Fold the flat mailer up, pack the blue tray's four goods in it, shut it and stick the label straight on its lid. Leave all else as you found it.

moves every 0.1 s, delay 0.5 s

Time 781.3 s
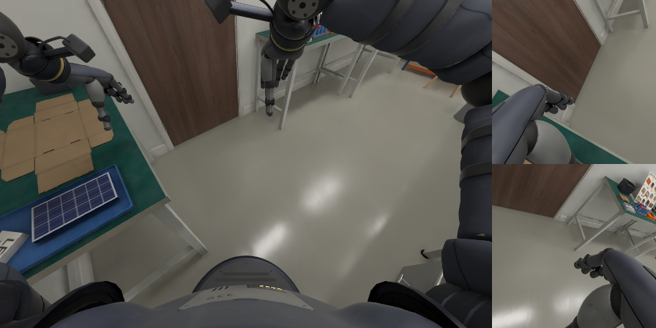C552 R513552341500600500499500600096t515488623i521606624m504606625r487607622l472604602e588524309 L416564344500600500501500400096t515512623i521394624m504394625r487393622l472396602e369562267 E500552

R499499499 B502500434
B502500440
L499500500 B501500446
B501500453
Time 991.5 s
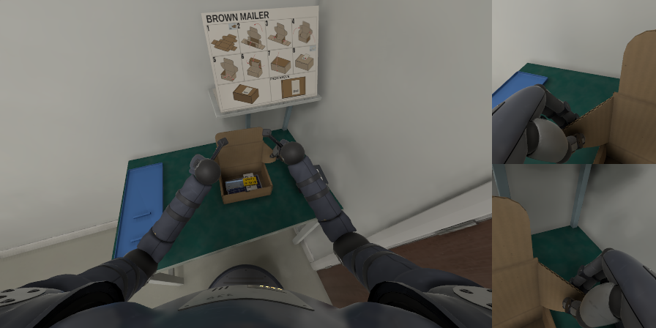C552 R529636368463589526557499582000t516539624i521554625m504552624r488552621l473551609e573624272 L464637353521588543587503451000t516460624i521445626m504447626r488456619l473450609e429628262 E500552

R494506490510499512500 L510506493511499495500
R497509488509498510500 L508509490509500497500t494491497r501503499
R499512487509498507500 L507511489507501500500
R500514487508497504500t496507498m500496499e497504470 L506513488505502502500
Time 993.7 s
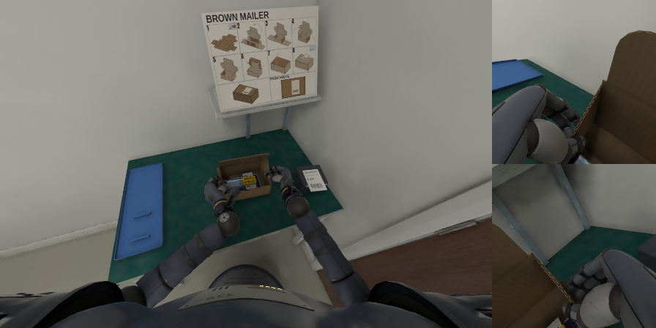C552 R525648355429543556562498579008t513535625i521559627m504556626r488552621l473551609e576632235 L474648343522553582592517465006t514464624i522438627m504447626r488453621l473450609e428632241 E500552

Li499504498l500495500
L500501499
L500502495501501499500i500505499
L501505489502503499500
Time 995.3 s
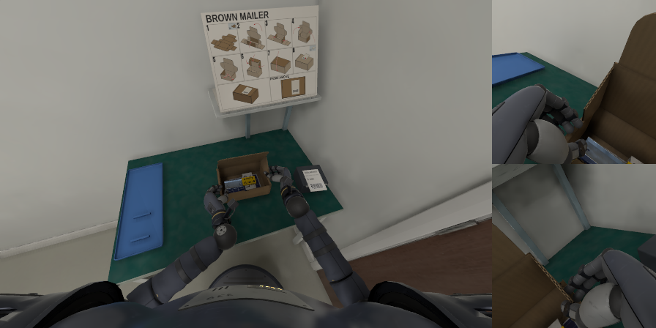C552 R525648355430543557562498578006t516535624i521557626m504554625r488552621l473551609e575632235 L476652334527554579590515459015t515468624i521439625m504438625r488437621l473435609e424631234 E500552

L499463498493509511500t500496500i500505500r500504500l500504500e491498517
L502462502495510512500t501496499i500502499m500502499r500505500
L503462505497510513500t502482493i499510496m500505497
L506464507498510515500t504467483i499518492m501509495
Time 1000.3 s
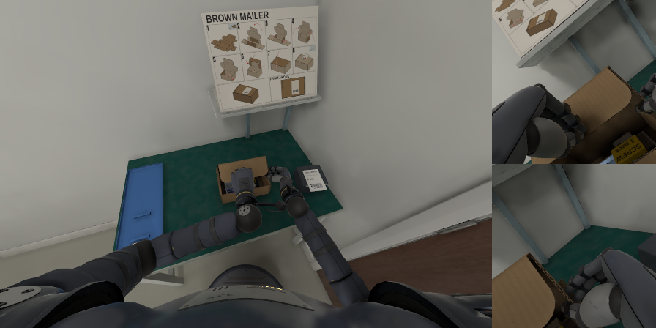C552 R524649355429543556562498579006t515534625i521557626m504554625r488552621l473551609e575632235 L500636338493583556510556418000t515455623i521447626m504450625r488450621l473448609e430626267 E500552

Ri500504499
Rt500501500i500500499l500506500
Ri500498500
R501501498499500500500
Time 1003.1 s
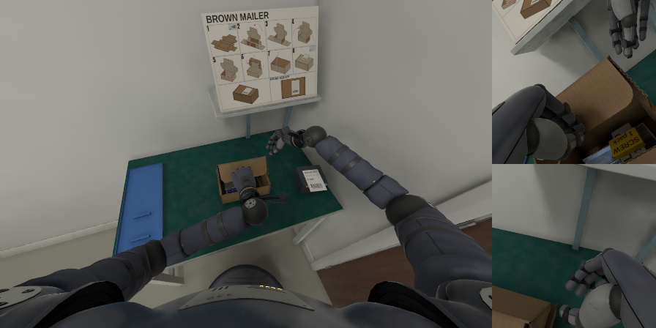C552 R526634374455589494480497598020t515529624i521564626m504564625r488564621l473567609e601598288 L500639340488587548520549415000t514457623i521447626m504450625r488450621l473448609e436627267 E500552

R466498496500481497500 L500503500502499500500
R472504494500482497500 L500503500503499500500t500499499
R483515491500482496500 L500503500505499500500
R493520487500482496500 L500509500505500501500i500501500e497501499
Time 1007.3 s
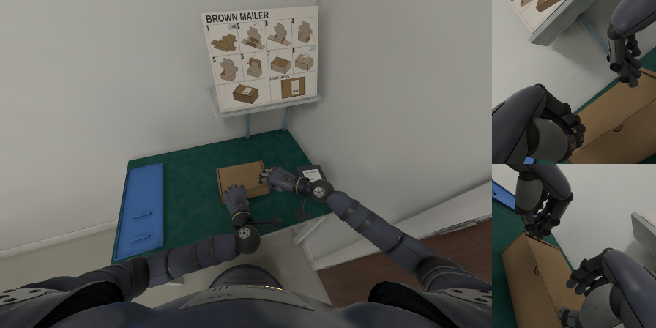C552 R523648336463585538422449536026t515526625i521567626m504567626r488567621l473570609e612610252 L492646327482584552516555418000t515457623i521448626m504450625r488449621l473448609e426629258 E500552

R536506489507517506500 L490499515488514504500
R536509493507517506500 L489499515488515504500
R535511497507516507500e499496488 L489499516489515503500t500497500
R533512500507515508500e497500494 L489500516490515502500i499503499
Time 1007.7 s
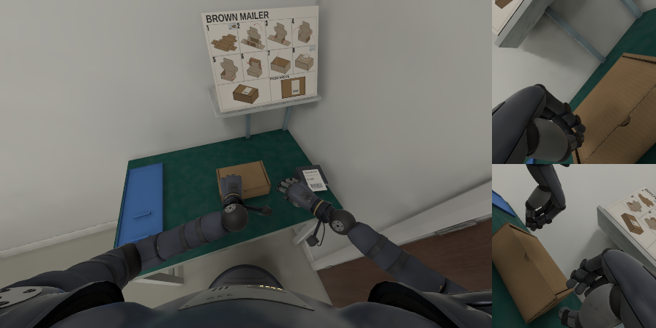C552 R539646326468577556437439548026t515526625i521567626m504567626r488567621l473570609e619606228 L487645333481591536498536407000t515457623i521448626m504450625r488449621l473448609e420624265 E500552

R532513503508514509500e494506497 L489500515491516502500
R531513505508514509500e491511499 L490500514492517502500
R530514506508512509500e490513503 L489499514494516501500i500503499
R529515508508510508500 L489499514495515500500t501498499
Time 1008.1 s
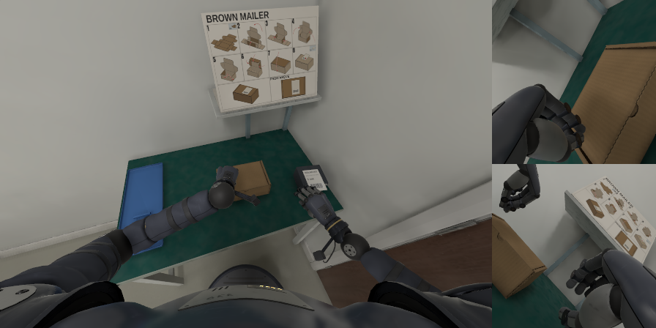C552 R554647321477567570456428554026t515526625i521567626m504567626r488567621l473570609e619601215 L483645340480595522476517405000t515457623i521448626m504450625r488449621l473448609e413618272 E500552

R527515510507508506500 L489500513496514500500
R523514511506507504500 L489500514497513499500
R514509507504504502500 L489500515498511499500
L490500514499509499500
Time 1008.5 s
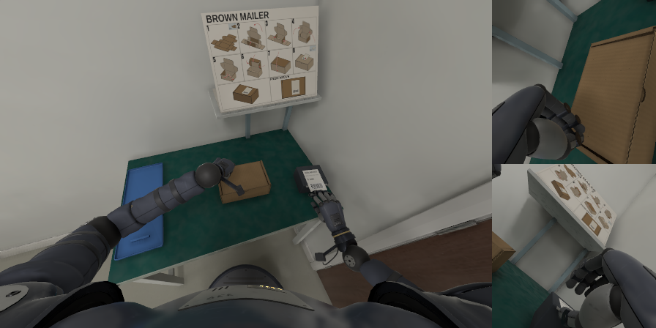C552 R569652323484556581478418552026t515526625i521567626m504567626r488567621l473570609e617603214 L478645346480597514453503412000t514457624i521447626m504450625r488449621l473448609e406610278 E500552

L494500508499505500500
hold
hold
hold
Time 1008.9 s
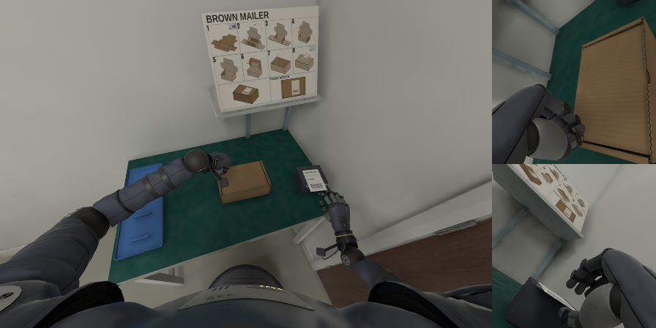C552 R581657327490545589493411545026t515526625i521567626m504567626r488567621l473570609e613609217 L473645352483598512435498424000t515457623i521447626m504450625r488449621l473448609e400603281 E500552

hold
R500500500
hold
L501501499
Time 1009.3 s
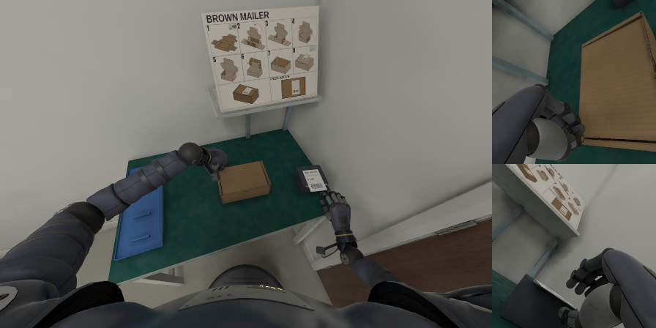C552 R582658327491544589494410544026t515526625i521567626m504567626r488567621l473570609e612610218 L471645356484598512429497430000t515457623i521447626m504450625r488449621l473448609e399601283 E500552

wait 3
R499502511501500501500t500502500i500499500m500499500r500496500l500496500
R498504521t500507499i500496499m500497499
R498504522501499501500t500502500i500499500m500499500
R498502518501499501500t500505499i500497499m500498499
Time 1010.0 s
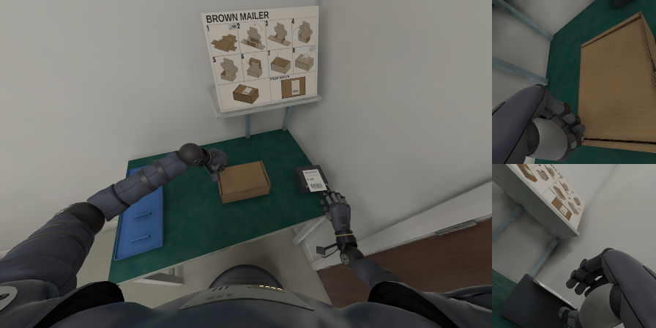C552 R582658327491544589494410544026t515526625i521567626m504567626r488567621l473570609e612610218 L471646355484598512429497430000t515457623i521447626m504450625r488449621l473448609e399601283 E500552

R498500515t500500501i500498500m500499500
R498499512t500502500i500499500
R499500507t500506499i500498500m500498500
Rt500499500i500500501m500499500
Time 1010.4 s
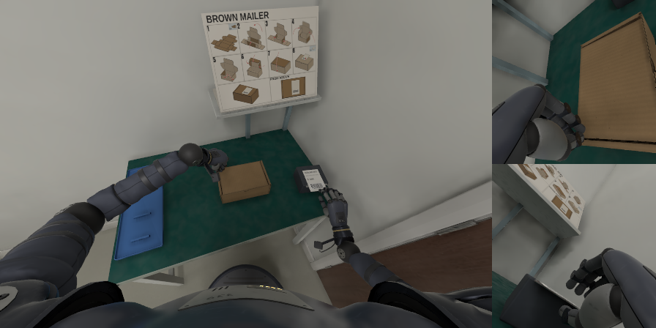C552 R581659333490543590494410543021t515530624i521565625m504565625r488564621l473567609e611612221 L471645355484598512429497430000t515457623i521447626m504450625r488449621l473448609e399601283 E500552

Rt500498500
hold
Rt500503500i500495499m500496500r500497500l500496500
Ri500493499r500496500l500495500
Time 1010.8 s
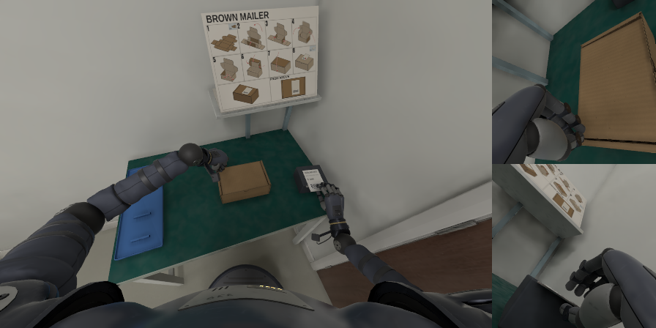C552 R581660339489542590495409542018t515531624i521564625m504564625r488563621l473566609e609615226 L471645355484598512429497430000t515457623i521447626m504450625r488449621l473448609e399601283 E500552

Rm500495500l500495500
Rt500504500i500496500m500495500r500496500l500494500
Ri500496500m500495500r500496500l500495500
Rt500504500i500496500m500495500r500496500l500494500
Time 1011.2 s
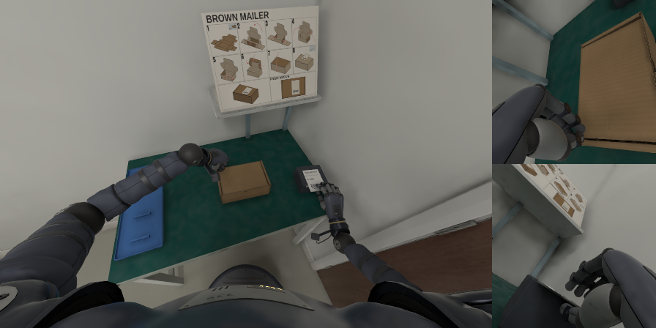C552 R580660339489542590495409542018t515531624i521563626m504563625r488563621l473566609e609615227 L471645355484598512429497430000t515457623i521447626m504450625r488449621l473448609e399601283 E500552

Rt500504500i500495500m500495500r500496500l500495500
Rt500504500i500496500m500496500r500496500
Rt500502499i500499499m500500499r500493500l500495500
Rt500508497i499497498m500499498
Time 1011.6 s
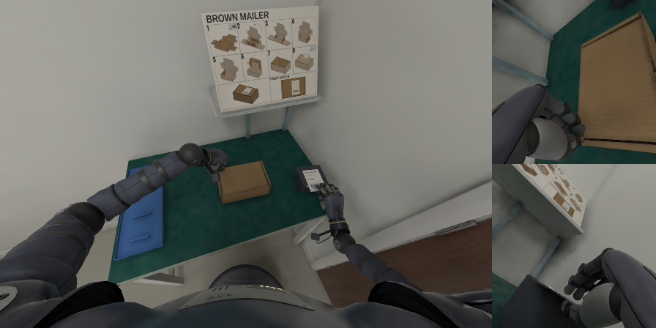C552 R581660339489542590495409542006t515536624i521556625m504557625r488559621l473559610e609615227 L471646355484598512429497430000t515457623i521447626m504450625r488449621l473448609e399601283 E500552

Rt501513495i499495497m501497498
R500500500t501514495i499494498r500498499
hold
Ri500494498r500497499
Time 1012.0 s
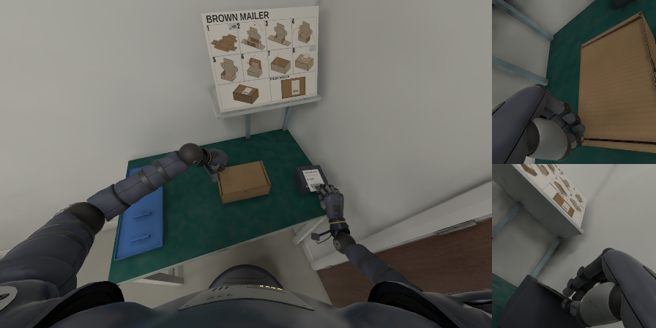C552 R581660339489542590495409542000t515538625i521553626m504553626r488554621l473554610e609615227 L471645355484598512429497430000t515457623i521447626m504450625r488449621l473448609e399601283 E500552

Ri500493497m500496498
hold
hold
R500490496501500500500i499494498r501496498
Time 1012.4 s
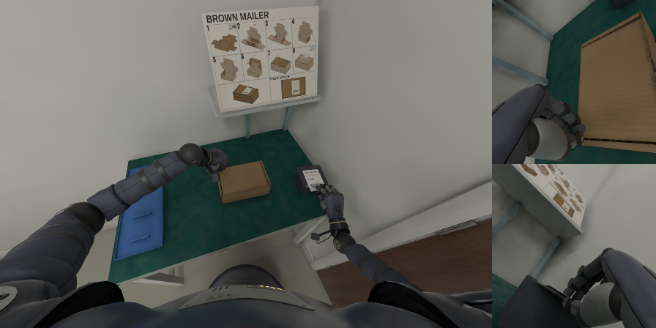C552 R581660339490542590495409542000t515540624i521553625m504553625r487551622l473550610e609615227 L471646355484598512429497430000t515457623i521447626m504450625r488449621l473448609e399601283 E500552

R500479492503499501500
R494470489505498501500r501498499
R488465491507498501500e509490491
R480464495507497501500
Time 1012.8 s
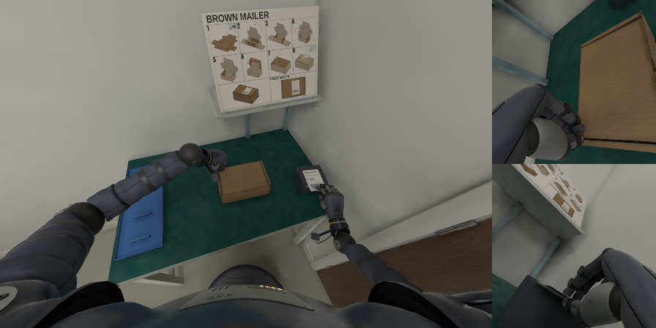C552 R581660339490542590495409542000t515540624i521552625m504553625r487551622l473550610e609615227 L471646355484598512429497430000t515457623i521447626m504450625r488449621l473448609e399601283 E500552

R472467499506497501500
R465474503505497501500
R460483506503497501500
R457491509501497501500
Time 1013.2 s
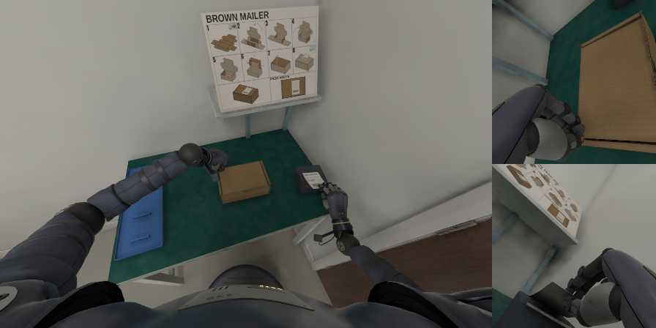C552 R579650336488537592495407537000t515542623i521553625m504552625r488547620l473550610e611612223 L471645355484598512429497430000t515457623i521447626m504450625r488449621l473448609e399601283 E500552

R456497511500497500500
R455501513500498500500t501510497i500492497
R455502513501498500500
R454502513e471518518
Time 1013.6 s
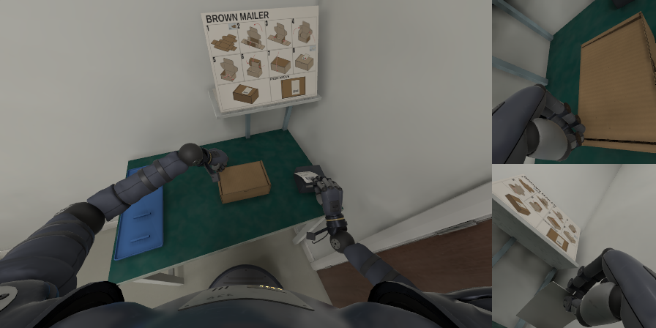C552 R566637336483530594495405529000t515542623i521553625m504552625r488548621l473550610e611612221 L471646355484598512429497430000t515457623i521447626m504450625r488449621l473448609e399601283 E500552

R454502513502499501500e470517519
R455502513502499501500
R455503513502498500500
R454502514
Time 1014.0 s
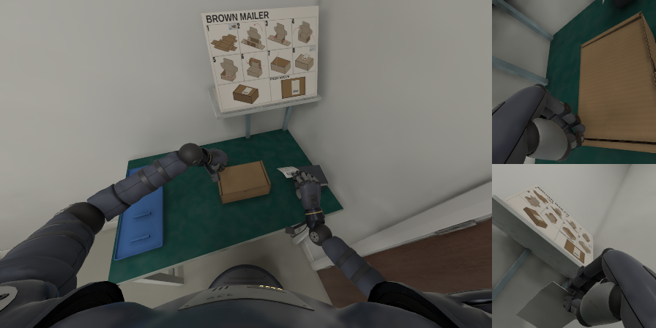C552 R546636341480529594494404529000t515541623i521552625m504552625r488548621l473550610e600621225 L471645355484598512429497430000t515457623i521447626m504450625r488449621l473448609e399601283 E500552

R454502514501498500500
R455502512501498500500
R460502511501497500500
R475501506
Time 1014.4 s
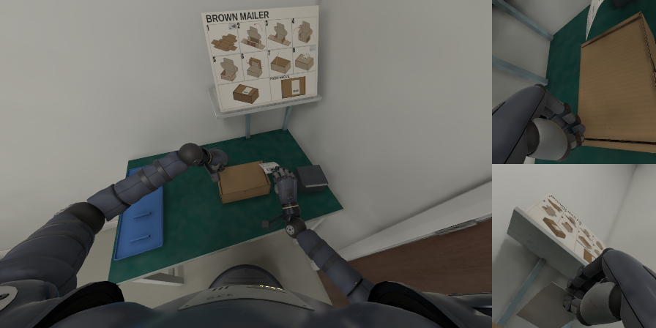C552 R527637347478526594494404526000t516541624i522552625m504552625r488548621l473550610e586628232 L471645355484598512429497430000t515457623i521447626m504450625r488449621l473448609e399601283 E500552

hold
hold
R501499500
R500500500
